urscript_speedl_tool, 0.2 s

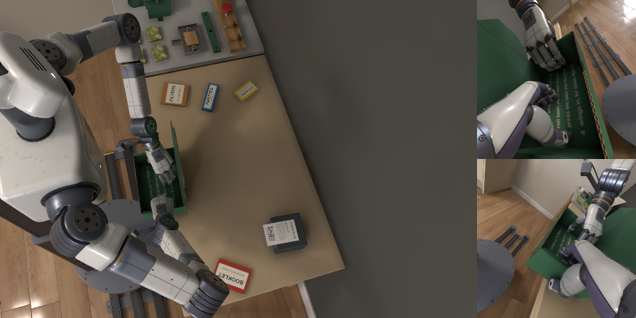R -174 1460 402, -2 100 9, -26 -9 96, 22, tips 15 30 123, 21 68 125, 4 68 125, -12 76 121, -27 65 109. L -187 1470 558, 0 100 0, -55 0 84, 68, tips 15 -6 124, 21 -89 125, 4 -89 125, -12 -89 121, -27 -91 109. Base. Camera 2268, 7 92 39, 100 -8 0

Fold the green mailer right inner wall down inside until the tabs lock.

speedl(in_tool([0.000, 0.000, 0.000, 0.00, 0.00, 0.00]), a=5) # right
rq_move(236) # right
set_thumb([0.001, 0.022, -0.008]) # right
set_index([0.001, -0.005, -0.001]) # right
set_middle([0.000, -0.005, 0.000]) # right
set_ring([0.000, 0.000, 0.000]) # right
set_little([0.000, -0.006, 0.000]) # right
speedl(in_tool([0.003, -0.002, 0.002, 0.00, 0.00, 0.00]), a=5) # left
rq_move(78) # left
set_thumb([0.000, 0.000, 0.000]) # left
set_index([0.000, 0.000, 0.000]) # left
set_middle([0.000, 0.000, 0.000]) # left
set_ring([0.000, 0.000, 0.000]) # left
set_little([0.000, 0.000, 0.000]) # left
set_base([0.000, 0.000, 0.00])
